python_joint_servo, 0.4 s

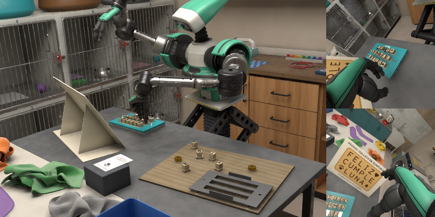R joints 127 39 -69 94 -95 107 -126, 479 -131 425, 0 0 -100, 100 0 0, 96, tips 15 -12 123, 21 106 124, 4 106 125, -13 107 122, -28 104 102. L joints 93 49 -84 96 119 -72 -61, 472 102 94, 0 -2 -100, 23 97 -2, 31, tips 15 -24 124, 24 -70 125, 7 -69 125, -10 -40 66, -22 -40 58. Torso joints 225. Base. Camera 1272 1498 667, -52 -80 -32, -83 56 -6
right.servo_j([2.224, 0.675, -1.198, 1.643, -1.662, 1.862, -2.207])
right.gripper.move(0.096)
right.move_thumb(0.015, -0.012, 0.123)
right.move_index(0.021, 0.106, 0.124)
right.move_middle(0.004, 0.106, 0.125)
right.move_ring(-0.013, 0.107, 0.122)
right.move_little(-0.028, 0.104, 0.102)
left.servo_j([1.621, 0.853, -1.458, 1.675, 2.081, -1.263, -1.065])
left.gripper.move(0.031)
left.move_thumb(0.015, -0.024, 0.124)
left.move_index(0.024, -0.070, 0.125)
left.move_middle(0.007, -0.069, 0.125)
left.move_ring(-0.010, -0.040, 0.066)
left.move_little(-0.022, -0.040, 0.058)
torso.move(0.225)
base.move(0.000, 0.000, 0.000)

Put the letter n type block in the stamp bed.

right.servo_j([2.228, 0.673, -1.197, 1.640, -1.661, 1.865, -2.208])
left.servo_j([1.634, 1.248, -1.483, 1.822, 1.957, -1.056, -0.717])
left.move_thumb(0.015, -0.023, 0.124)
left.move_little(-0.021, -0.039, 0.059)
torso.move(0.224)
